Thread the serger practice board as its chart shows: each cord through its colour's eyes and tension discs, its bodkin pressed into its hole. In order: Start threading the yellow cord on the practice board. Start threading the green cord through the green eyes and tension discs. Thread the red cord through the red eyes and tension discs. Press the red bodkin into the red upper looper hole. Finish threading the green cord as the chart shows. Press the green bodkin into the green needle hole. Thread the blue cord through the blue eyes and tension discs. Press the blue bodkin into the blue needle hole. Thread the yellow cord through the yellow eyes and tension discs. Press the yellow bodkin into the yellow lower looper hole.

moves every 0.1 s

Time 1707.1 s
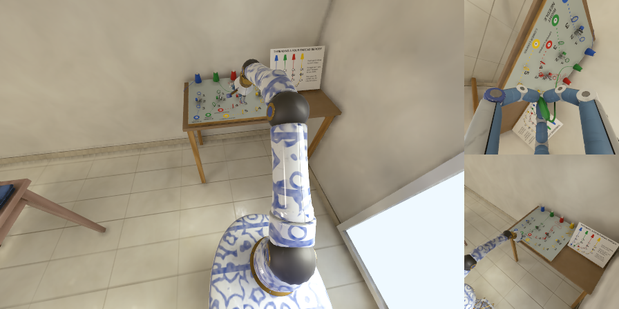C551 R511624448488577563486436575008t500487632i510506632m490506632e532565329 E494551

R501499498 B502501500
R502500497t500501500m501498499 B503501500
R501499495 B504501500
R502499495 B505501500
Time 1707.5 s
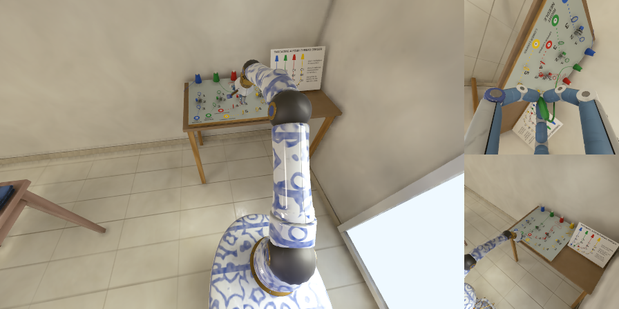C551 R511624447488577563486436575008t500487632i510506632m490506632e533563328 E494551

R502500495 B506501500
R503500494 B507501500
R503499492 B508502500
R503499492 B509502500
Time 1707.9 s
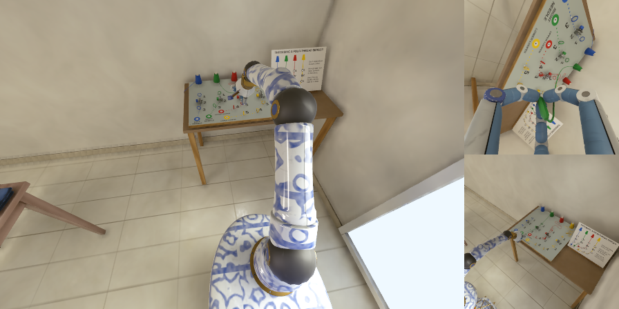C551 R513624444488577563486436575008t500487632i510506632m490506632e534561325 E494551

R503500491 B509502500
R504500490 B510503500
R504498489 B511503500
R503500489 B512503500
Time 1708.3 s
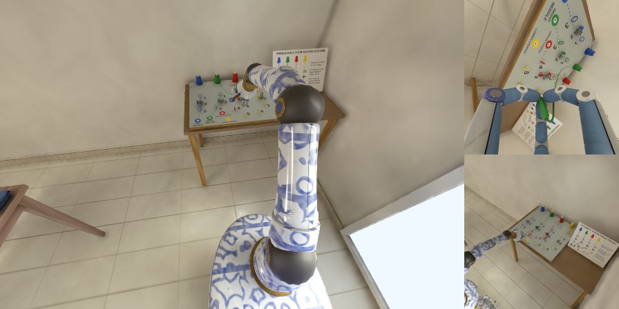C551 R514624439488577563486436575008t500487632i510506632m490506632e535557322 E494551

R505500488 B513503500
R505499487 B513503500
R504499487 B513503500
R505499487 B514503500
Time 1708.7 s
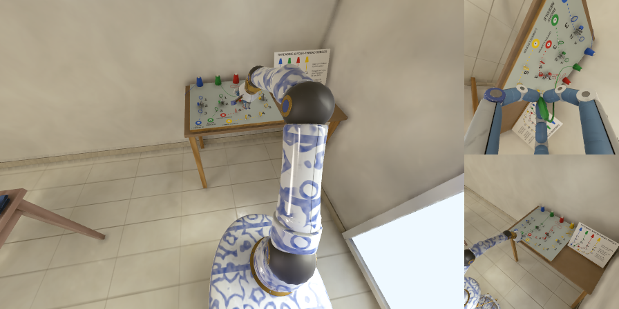C551 R516624433488576563486436575008t500487632i510506632m490506632e537553317 E494551

R506500486 B515503501
R506500486 B515504501
R505500485 B515504500
R505500485 B516504500
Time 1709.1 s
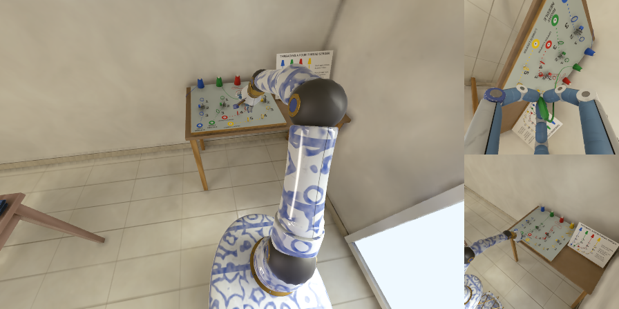C551 R519624427488577563486436575008t500487632i510506632m490506632e538549312 E494551

R506500485 B517504500
R506500484 B517504500
R506499484 B516504500
R506499484 B516504500
